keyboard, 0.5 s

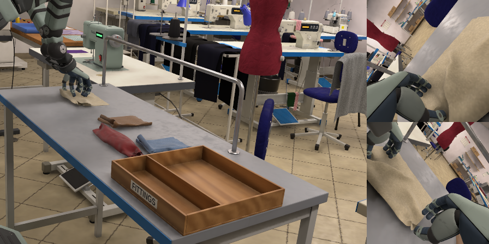R -364 482 1794, 0 100 0, 80 0 60, 25, tips 12 21 105, 18 58 106, 3 58 105, -11 58 102. L -431 521 1981, 1 100 0, -81 1 -58, 50, tips 13 -8 104, 18 -70 105, 3 -73 105, -10 -71 102. Base. Camera 1354, 3 30 95, 100 -9 0

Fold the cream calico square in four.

L> d3 f1 w2 z16 thumb 0 6 0 index 0 -3 0 middle 0 -4 -1 ring 0 -4 0
